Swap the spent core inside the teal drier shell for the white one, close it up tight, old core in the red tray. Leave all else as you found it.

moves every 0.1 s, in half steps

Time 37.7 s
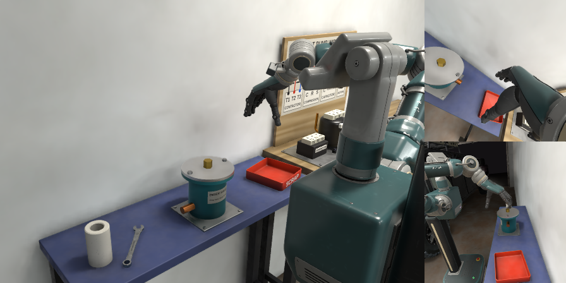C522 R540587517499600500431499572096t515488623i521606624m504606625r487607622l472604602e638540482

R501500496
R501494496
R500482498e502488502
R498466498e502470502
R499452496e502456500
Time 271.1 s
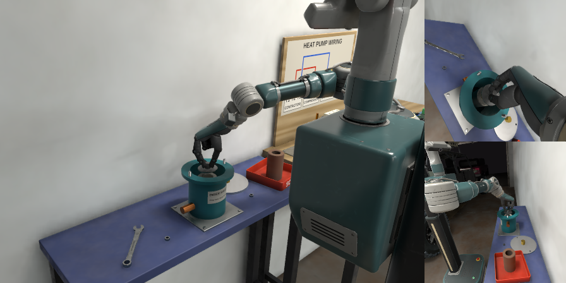C522 R499614494500600501405500531007t515535625i524554625m506559626r490543556l478542551e600558516

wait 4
R500500498
R500504498500500502500
R501510496499502504500
R501512494499502504500
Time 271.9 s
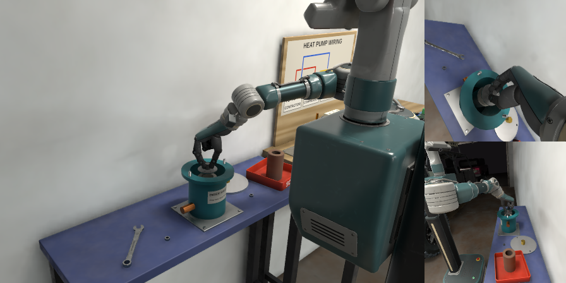C522 R498615494499600500405499531007t515535625i524554625m506559626r490543556l478542551e601559516

R501512494499500504500
R501510496
R500510498
R500510498
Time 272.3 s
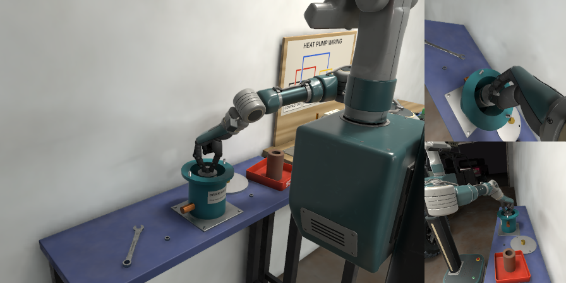C522 R499618494497600500405497531007t515535625i524554625m506559626r490543556l478542551e601561516

R500512498t499511496m500492496
R501512496
R501512496
R499510496
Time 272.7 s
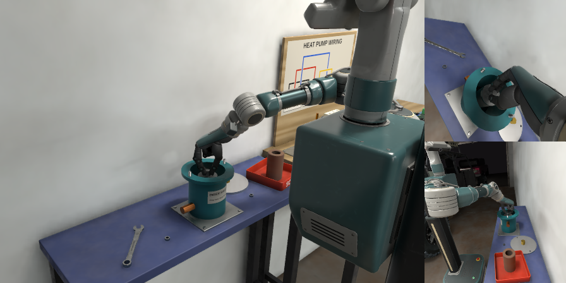C522 R498620494497600500405497531007t515535624i524553625m506559625r490543556l478542551e601562516

R500498498
hold
R500498498
hold
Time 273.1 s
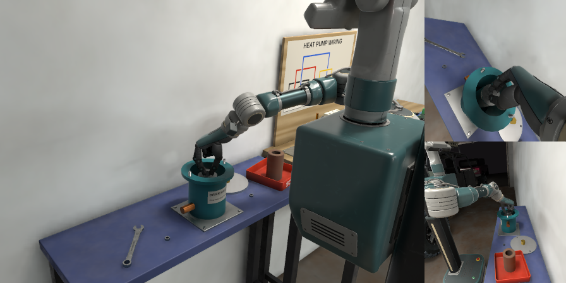C522 R498620494497600500405497531007t515535624i524553625m506559625r490543556l478542551e601562516

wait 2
Rt500509497i499498499m500493497
Rt500504499i500499500m500497499
Rt500499500i500501500m500501500
Ri500501500m500501500
Rt500499500i500502500m500502500
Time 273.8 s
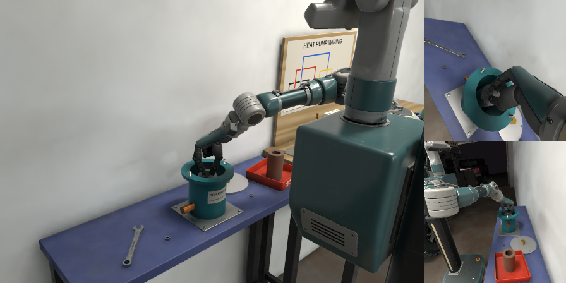C522 R498620494497600500405497531010t515533624i524555625m506560626r490543556l478542551e601562516

Rt500498500i500502500m500502500
Rt500496500i500505500m500504500r500500501
Rt500493500i500511500m500507500r500497503l500499504
Rt500495500i500510500m500505500r500498506l500499503
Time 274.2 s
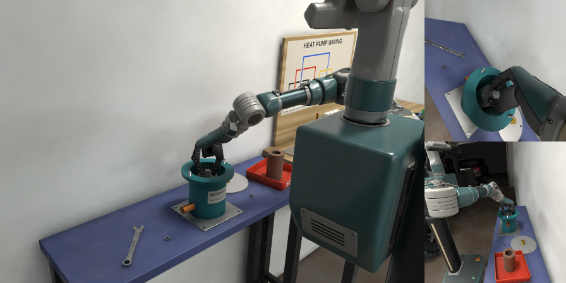C522 R498620494497600500405497531022t515528624i524563625m506566625r490541558l478541553e601562516

Rr500499504l501498506
Rr500500503l501499504
Rr500500502l500500503
Rr500500502l500500502
R500498498r500500502
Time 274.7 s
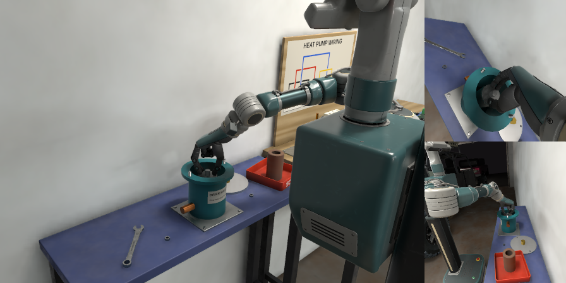C522 R498620494497600500405497531027t515526624i524567625m506568626r490540563l478540559e601562516

R500496498r500500502
R498480498r500500502l501500501
R498464498
R498446498r500500501
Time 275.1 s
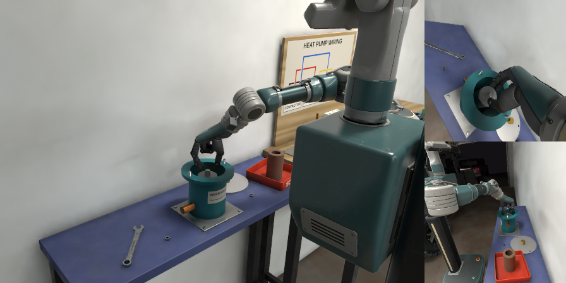C522 R498615494497600500405497531027t515526624i524567625m506568626r490540566l479539560e601560516

R501440496
R501454496
R501478496
hold
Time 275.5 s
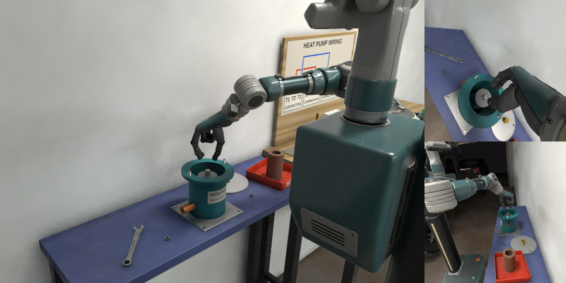C522 R499608494497600500405497531027t515526624i524567625m506568626r490540566l479539560e602557516

hold
R498500498
Ri500501500
Rt500493501i499509502m499493495
R501500496t500481502i497523502m499482481
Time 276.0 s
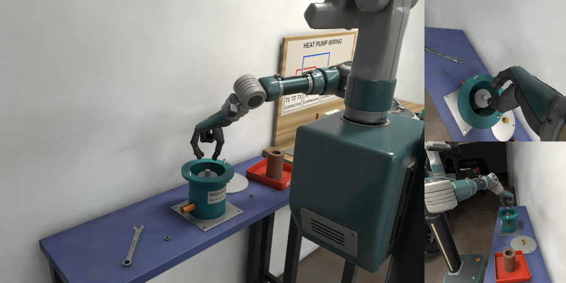C522 R498608494497600500405497531029t515524625i524570626m506566624r490540566l479539560e602557516

Rt500469500i493531499m499479465
Rt500470497i493527496m500486462
Rt501481497i498516497m501495472
Ri498506498m501498489
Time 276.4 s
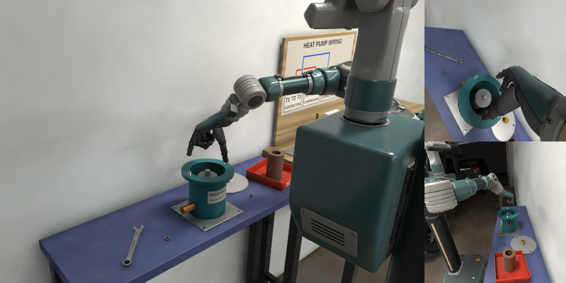C522 R498608494497600500405497531069t515491624i517605624m506544581r490540566l479539560e602557516

Rm501499494
Rt500499500
R502494502500498500500t500503501i499497501
R506484515500494500500t500509501i499492500
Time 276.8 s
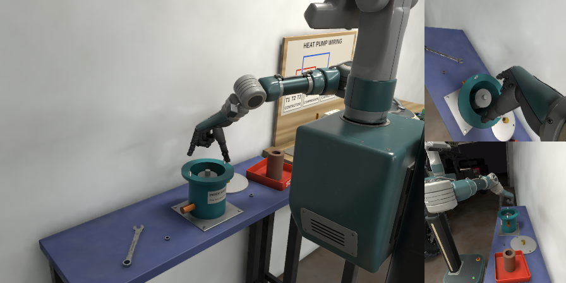C522 R499608494497600500405497531069t515489623i516601625m506543575r490540566l479539560e602557516

R512480534500490500500t500513501i499489500
R521490557500482500500t500511500i500490496
R529506576500474498500t500509496i500490489e545510494
R535518591500470498500t500510490i501489483e549514492
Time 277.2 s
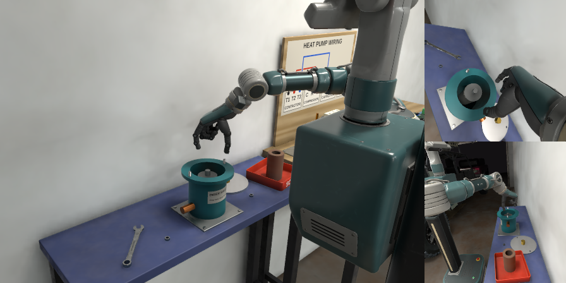C522 R502606505498600499402498519046t516504624i515585621m507543575r490540566l479539560e609558515

R538524598502468498500t500512483i501490486
R539528602502466498500t500509486i500497493
R538536598502466498500t500506492i500497498
R533550589502470498500i500497500
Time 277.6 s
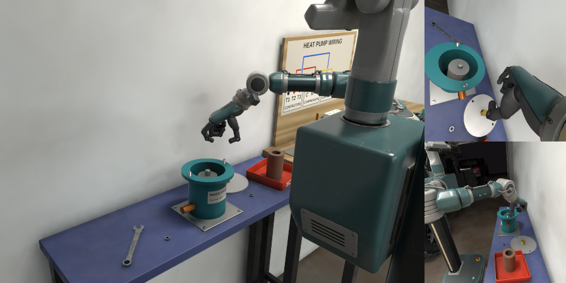C522 R509612525499600499400499497028t516517607i516576607m507543575r490540566l479539560e615563514

R529570574502474498500t500502499i500499500
R521588555502480498500t500503499i500498499m500501499r500500499l500500499
R516600534502486498500t500502500i500499500r500500501l500499500e486536502
R510602515502492500500i500497500m500500499r500500499e486532502
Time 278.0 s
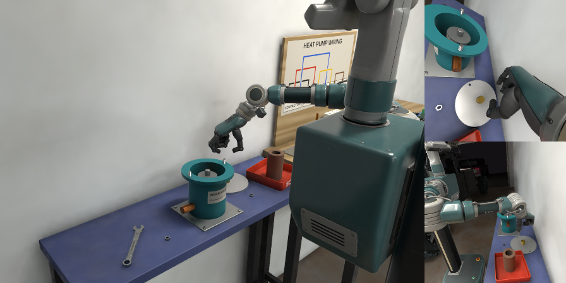C522 R514628538500600499402500482024t516520606i517574607m507544574r490540566l479539559e612570515

R505594505502496500500t501504499i501495499m500500497r500500498l500500498e484534502
R502576498t501500500i500501500m500500501r500500501l500501500
R500548498r500500501l500500501
R500522498
